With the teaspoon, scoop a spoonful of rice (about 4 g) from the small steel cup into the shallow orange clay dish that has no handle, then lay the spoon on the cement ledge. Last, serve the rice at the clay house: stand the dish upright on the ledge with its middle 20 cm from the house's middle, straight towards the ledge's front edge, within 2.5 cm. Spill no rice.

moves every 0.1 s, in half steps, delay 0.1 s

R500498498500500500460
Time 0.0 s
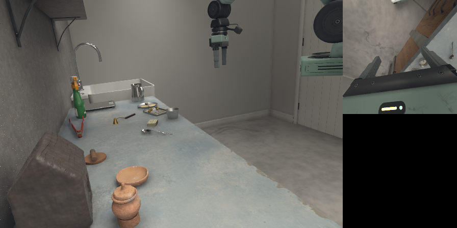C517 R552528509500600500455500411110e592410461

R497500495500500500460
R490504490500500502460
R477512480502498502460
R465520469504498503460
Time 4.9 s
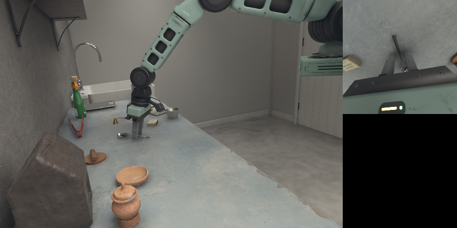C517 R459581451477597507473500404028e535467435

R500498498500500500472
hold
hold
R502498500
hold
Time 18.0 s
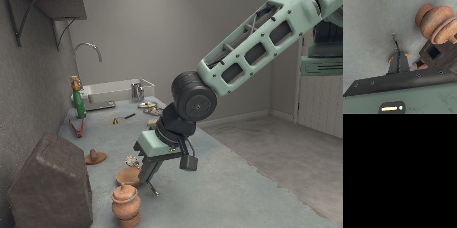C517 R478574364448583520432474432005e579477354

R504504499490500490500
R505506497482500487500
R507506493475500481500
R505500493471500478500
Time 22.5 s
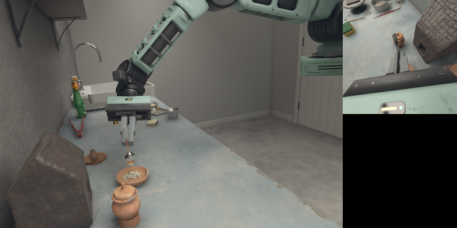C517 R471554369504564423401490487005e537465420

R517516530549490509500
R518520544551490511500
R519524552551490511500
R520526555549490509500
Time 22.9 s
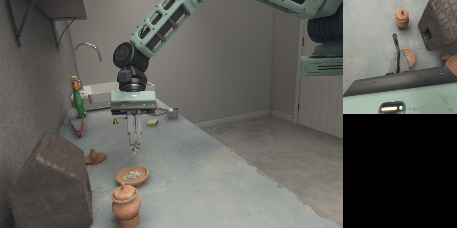C517 R475559378502588453404489476005e543457408

R520530557549490509500e528492436
R519530561549490511500
R521534565551490511500
R519536564549490509500
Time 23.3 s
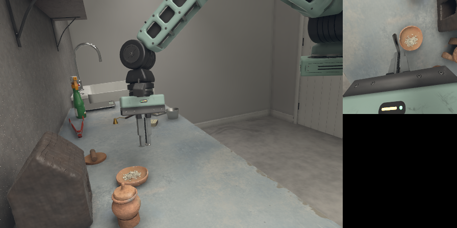C517 R478565391497599487407493465005e549456395

R517540560545490508500
R513546549539492507500
R510550532531494506500
R505546515522496504500
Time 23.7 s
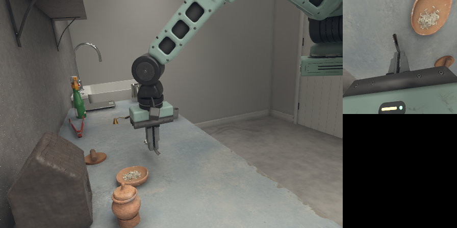C517 R481575402492598516409499458005e552464383

R505540507511498504500
R504524503506498503500
R502508500502500500523
R502500498
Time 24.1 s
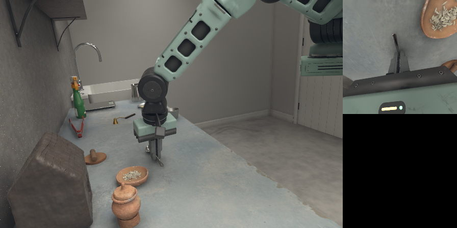C517 R481581403490597522410500457005e552469380

hold
hold
hold
hold
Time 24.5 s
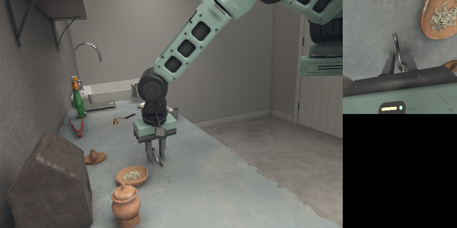C517 R481581403490597522410500457028e552469380

hold
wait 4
R500498502
hold
R502498500
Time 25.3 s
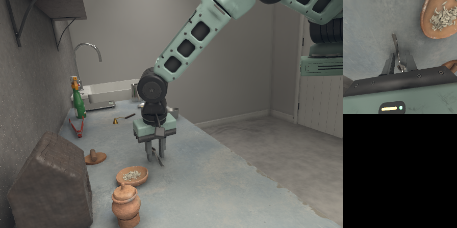C517 R481581403490597522410500457028e552469380

hold
hold
R502492500
R500482500
R499466496
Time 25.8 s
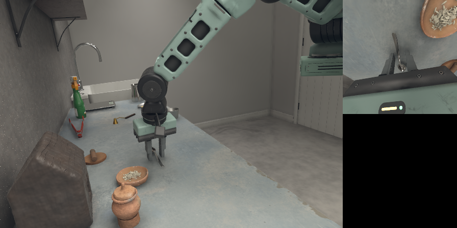C517 R481579403490597522410500457028e553468381

R498454489498504500540
R486458465490516498540
R472470442483528495540
R463486426479534494540
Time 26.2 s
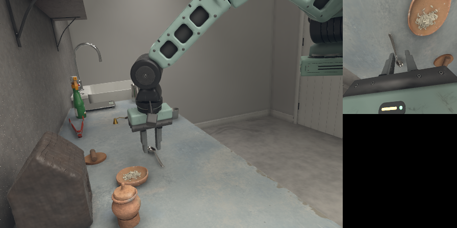C517 R478571396494599516405499468028e552466382

R462498420479536494540
R466508429480532496540
R472514440482524497538
R481520462490514498500
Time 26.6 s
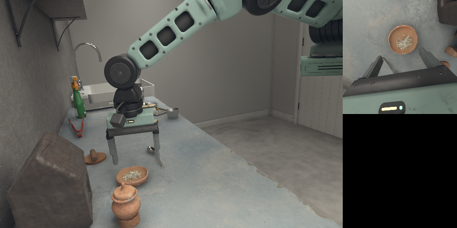C517 R470573380500600502400500491106e547476385

R490522478496506499500
R496514489498502502500
R499504496
hold
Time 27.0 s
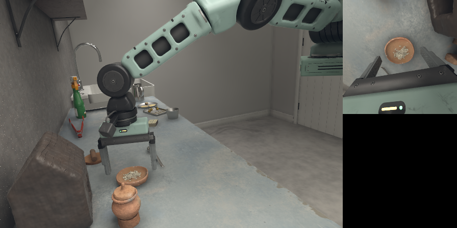C517 R468576377500600500400500494106e545481386

R502500498500500500500
hold
hold
R502504500
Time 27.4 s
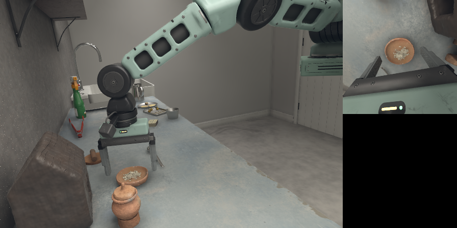C517 R468576377500600500400500494106e545481386

R502512500
R500520500
R500524500e498524498
R502516500
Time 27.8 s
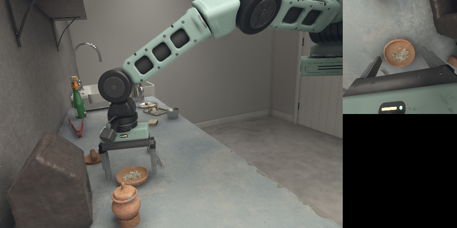C517 R468581377500600500400500494106e545485386

R502506500
hold
R502498500500500500470
hold
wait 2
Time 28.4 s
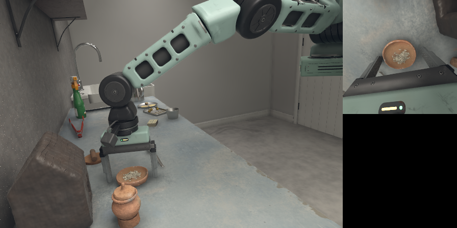C517 R468582377500600500400500494106e545486386

hold
hold
hold
hold
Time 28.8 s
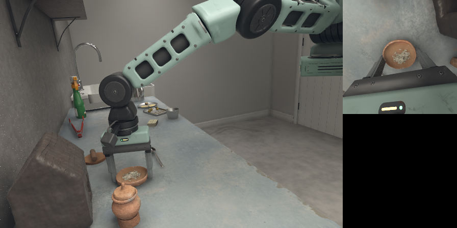C517 R468582377500600500400500494081e545486386

hold
R502492498
R505482497
R510470492
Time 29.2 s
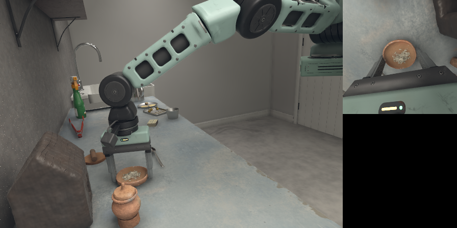C517 R469581377500600500400500494081e545484386

R519462483
R538470470
R552482459
R552496459
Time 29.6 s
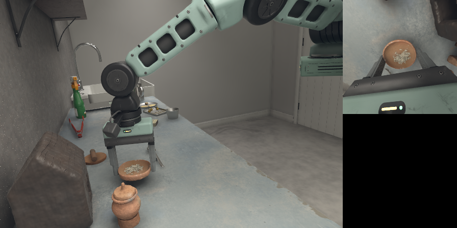C517 R474575372500600500400500494081e551475380

R543506465
R531516475
R521522484
R512526492
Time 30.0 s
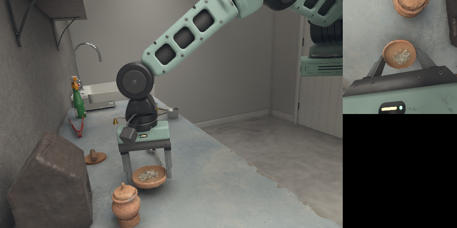C517 R482577366500600500400500494081e555474375

R507522495
R505514497
R502504498
hold
